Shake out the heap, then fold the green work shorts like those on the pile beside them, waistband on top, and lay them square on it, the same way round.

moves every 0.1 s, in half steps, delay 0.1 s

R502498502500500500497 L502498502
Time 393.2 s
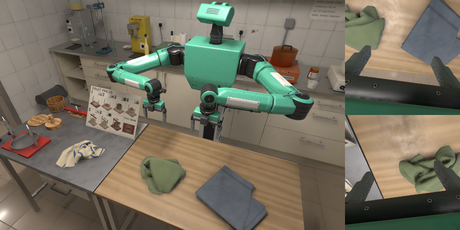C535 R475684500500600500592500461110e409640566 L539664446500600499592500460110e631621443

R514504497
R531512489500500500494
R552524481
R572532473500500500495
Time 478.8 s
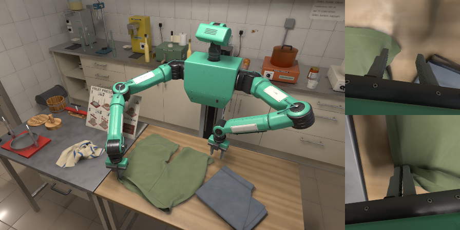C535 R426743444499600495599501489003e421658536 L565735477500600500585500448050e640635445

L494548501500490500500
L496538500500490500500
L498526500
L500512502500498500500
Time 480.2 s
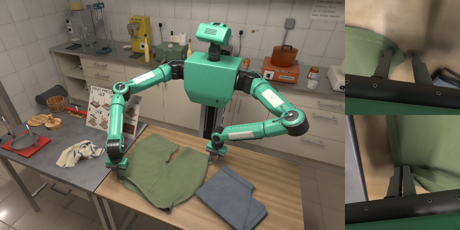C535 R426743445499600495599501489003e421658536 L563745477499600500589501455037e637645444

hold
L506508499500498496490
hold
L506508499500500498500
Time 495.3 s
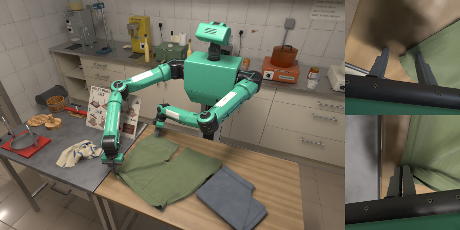C535 R419742451499600494600501495003e417658543 L468745540470595497508499400047e547670477

L502506498502500502491
L502506498502500502482
L502506496
L502506500502500500489
L502506500
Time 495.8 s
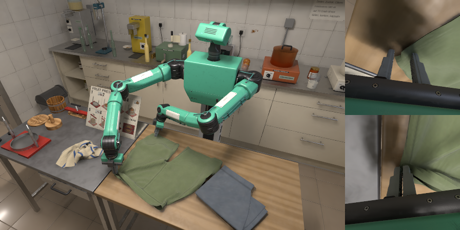C535 R419742451499600494600501495003e417658543 L468745538469595497508499400021e548670476

L504506500502500500490
hold
L504506500500500500495
L504506498
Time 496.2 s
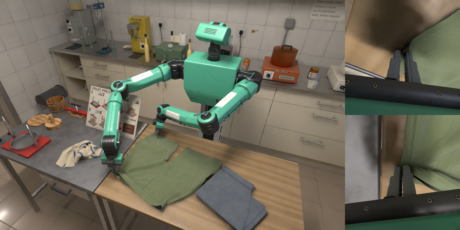C535 R419742451499600494600501495003e417658543 L468745538469595497508500400009e548670476

L504506498
hold
hold
hold
R506486497502504500500 L506486499500496498500
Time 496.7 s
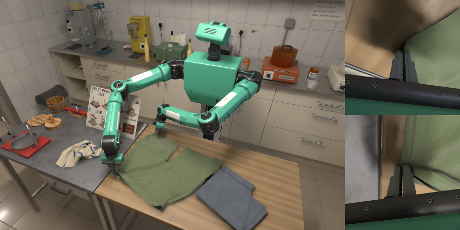C535 R419742451499600494600501495003e417658543 L468745538469595497508500400002e548670476

R510472495502510500500 L510464501500492498500
R515456491500514500500 L514438503502488496500
R519448492500516500500 L520424502502484496500
R523444488500518500500 L526420500500482496500
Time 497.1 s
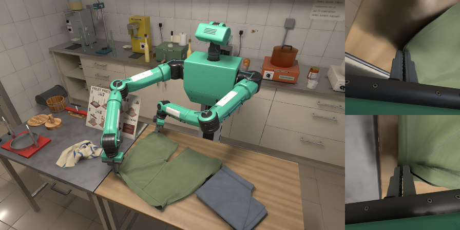C535 R421736449499600495599500488003e417656542 L470736538472596496514500401002e548666474

R525448486502520500500 L528424495500482496500
R529452483502520500500 L529428491502482496500
R528456481500520500500 L531432489501482494500e512474483
R532456481500520500500 L537434487501480494500
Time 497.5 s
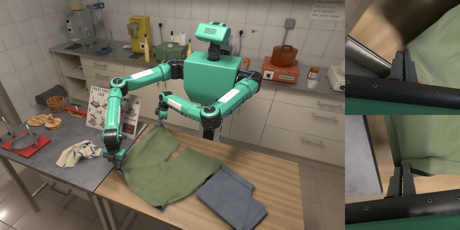C535 R426726446499600496597500474003e418652540 L475721536475597493528500404002e549657471

R534454479500522500500 L542434480501476494500
R538456474498524500500 L550434473503474494500
R542458472498524500500 L555436469503476494500
R542460472498522498500 L559440464503476494500
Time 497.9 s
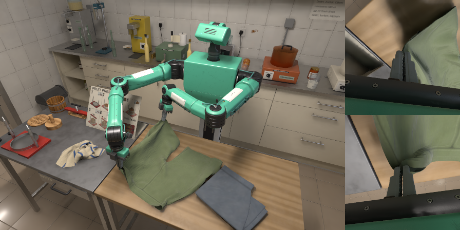C535 R433717441498600496591500458003e421648535 L484707532481598491544501410002e554651466

R543466470498522498500 L561446464501476494500
R543474470498524500500 L563458462501476494500
R543480470498524500500 L563470462503476494500e551496467
R541488470498524498500e529494465 L565482462504474496500e559506464
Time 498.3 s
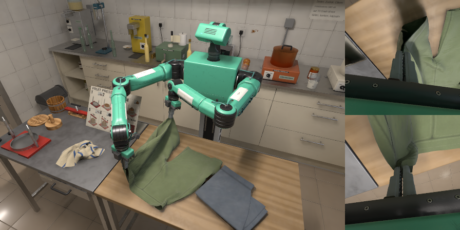C535 R441711434498600495582499443003e425645529 L497697523486599490559500419002e563645459

R543494470496526498500 L565492462504474496500
R545496470494526501500 L567498460504474496500
R546500472494526499500 L568500457504474496500
R545498468494528499500 L570498455504474496500
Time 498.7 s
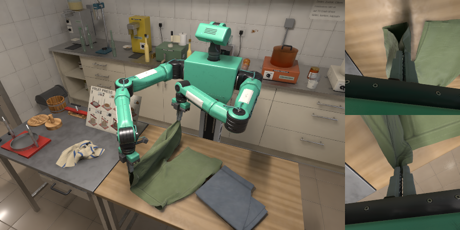C535 R450710427498600493571496429003e431644523 L510695515491599491573501432002e575646452

R545498468496528498500 L570498455504474496500
R545498468496528498500 L570500455504472496500
R545498470494528499500 L570500455504472496500
R544498472494526499500 L568498455504474496500
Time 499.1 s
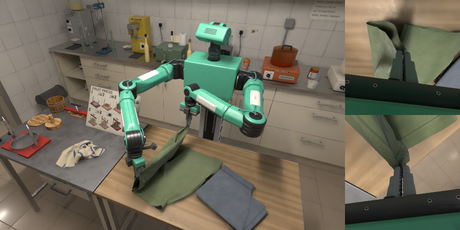C535 R459710420498599490554493416003e437645517 L525696505495600492585500447002e592647446

R542498472496526498500 L564500458504474498500
R540504472496524498500 L561508460504474498500
R540510474496522498500 L561520460504476498500
R538518474496522498500 L559532462504476498500
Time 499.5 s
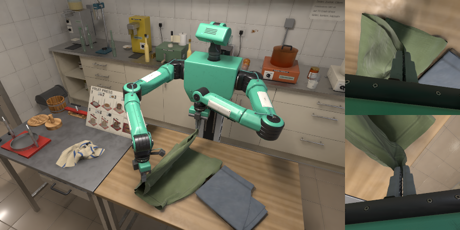C535 R469712413497599487536489407003e446646510 L539698494498600495594500466002e615650443

R536522475494522499500 L557540463504476498500
R536526477494522499500 L555546463504476498500
R534530479496522496500 L555552465504474498500
R532530479496522496500 L553554467504474500500
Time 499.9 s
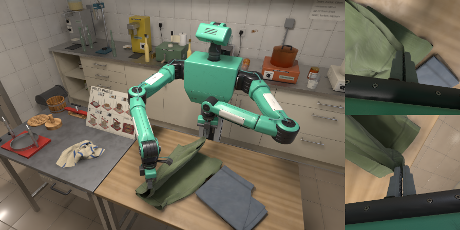C535 R476718408497599485520486403003e453650506 L551708486500600498599500484002e633656444

R530530479496522498500 L551554467504476500500
R530532481496520498500 L547554469502478500500
R528530481496520498500 L544554472500478498500
R527532483496518496500 L542556474500480498500
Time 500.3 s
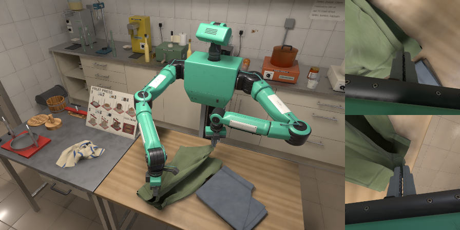C535 R482724403496598483507483402003e459653503 L560718479500600500600500499002e646661448

R527534483498518496500 L540558474500480500500
R525536484498518496500 L538562476500480500500
R523534486496518498500 L536562481500480500500
R515528493496514498500 L527550485498484500500
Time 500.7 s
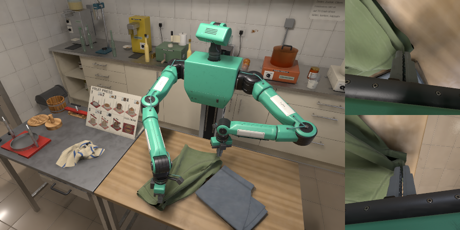C535 R488732399496598482493482402003e469658499 L569731474500600500599500513002e657666453

R510520495498510498500 L517534490498490500500
R504510500 L508516497
L502504500500498498500
hold
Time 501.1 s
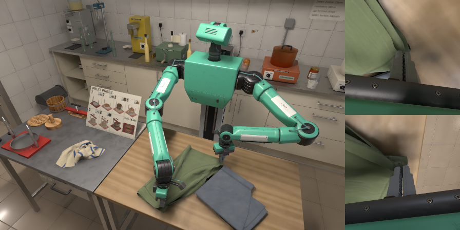C535 R490736397496598481487481403003e474662498 L572738471500600500598500520002e662668456

hold
L500498504
hold
hold
R503500508 L503502506
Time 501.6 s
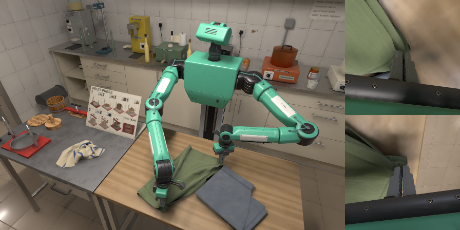C535 R490735397496598481487481403003e474662498 L572738471500600500598500520002e662669456

R507502513 L505506510
R514504517 L509510513
R516504519 L511512515
R514504517 L509510513
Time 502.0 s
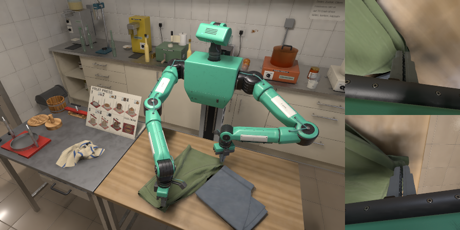C535 R491736399496598481487481403003e472662499 L573739473500600500598500520002e663669457

R509502513 L507508509
R503502510
R501500506 L500500504
hold
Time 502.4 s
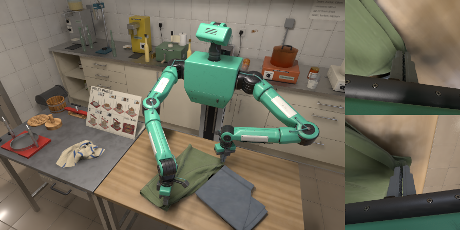C535 R494737401496598481487481403003e470662499 L575741474500600500598500520002e664670458

hold
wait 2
L498498504
L496498504
hold
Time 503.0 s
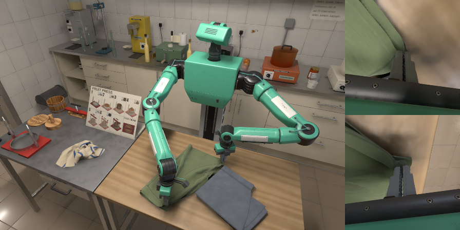C535 R494737401496598481487481403003e470662499 L575741474500600500598500520002e664670457

hold
hold
R498498504500500500527 L500498504500500500528
hold
hold
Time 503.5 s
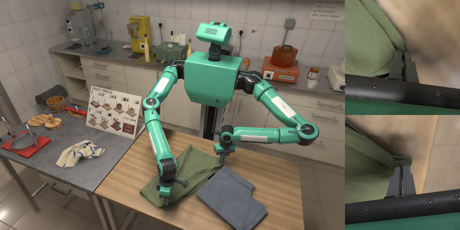C535 R494737401496598481487481403009e470662499 L574741475500600500598500520015e664670457

hold
R500498502
hold
hold
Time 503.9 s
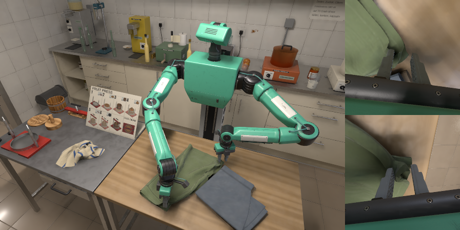C535 R494738401496598481487481403030e470662499 L574741475500600500598500520030e664670457

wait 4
R496496504
hold
hold
R500498502
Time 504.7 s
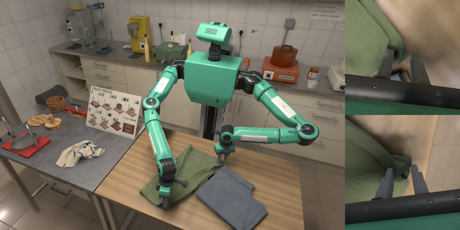C535 R493737401496598481487481403030e470662499 L574741475500600500598500520030e664670457

hold
R500484504 L500486502e500488496
R500460504 L502464502
R501438506498500500503 L502440502500500500503
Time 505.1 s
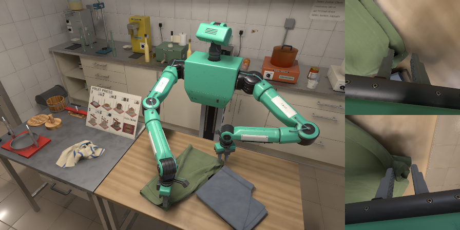C535 R493734401496598481487481403030e469660499 L575738474500600500598500520030e664668457

R503430510 L502428504500498500500
R499436514502504496503 L495430494504490500503
R490452521503510492500 L482444480508476501500
R475466530505512487503 L466456459510468501503
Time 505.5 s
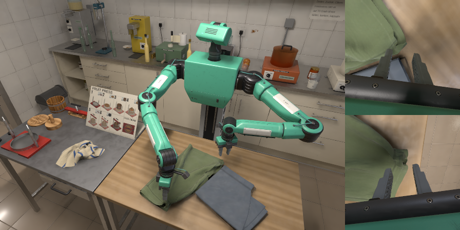C535 R493721404498598482483482403036e463653501 L574724473499600503596500528036e665662456

R460474540505512486500 L452464440510466501500
R450478547505512486503 L441468425508466501503
R448482549505512487500 L436474418508466503500e452490476
R450488547505514487500 L434480418508466503500
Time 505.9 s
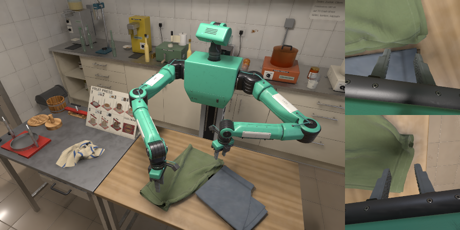C535 R485717411505599485474486404042e452651506 L564718460497600509588498548042e659661453

R454492542505514487500 L437488424508468503500
R457496538505514486504 L437494432509468505504
R459498532503514488500 L438498436507468507500
R461498530503516488500 L436498440507470507500
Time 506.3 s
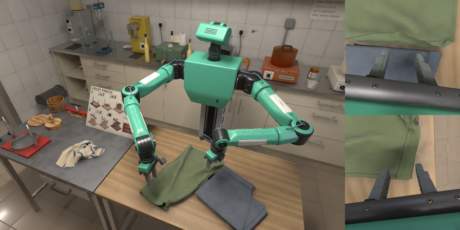C535 R474716420514598487462493408046e438652516 L549716442490598515572496570046e646661448

R462498528503516488500 L432498442507470507500
R464498527501516488504 L430500442507470507504
R464498527501514488500 L430500442507470507500
R464496527503516488500 L428498442505470508500
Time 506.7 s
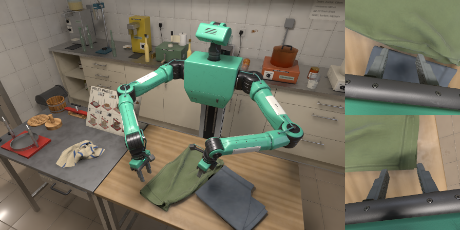C535 R468716425520597486453497412050e433653522 L536716431483597518557495582050e637663446

R464496525503516486500 L429498444505468508500
R464500525501516488504 L428498442505470508504
R464502525499514488500e475506532 L430502442505472508500
R466504525499514490500 L431506444503472508500
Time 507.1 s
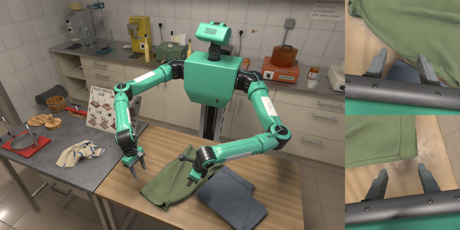C535 R460716430527595484443503418054e426655529 L520716418474595518538493592054e623665445

R464508525501516490500 L429510444503472508500
R470510521501514490503 L437510452503476508503
R477508516499510492500 L452510464501482506500
R489504511 L474506480498488504500
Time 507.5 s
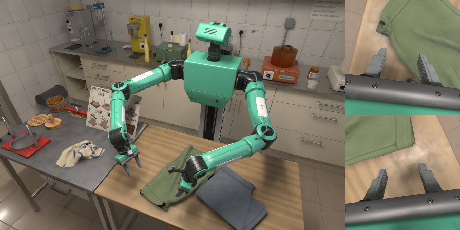C535 R452719434533592481435508425057e420657537 L505719406466593516520491598057e605666446

L491502493
hold
hold
hold
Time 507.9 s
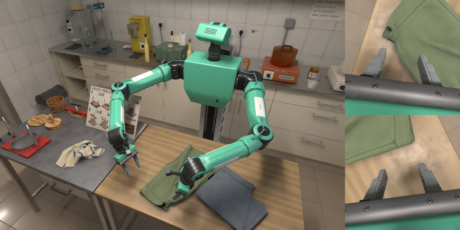C535 R452719435533592481434508425057e420657538 L504719405464592514518492598057e604666446

L502498502
hold
R504498500 L504496502
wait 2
L502498502
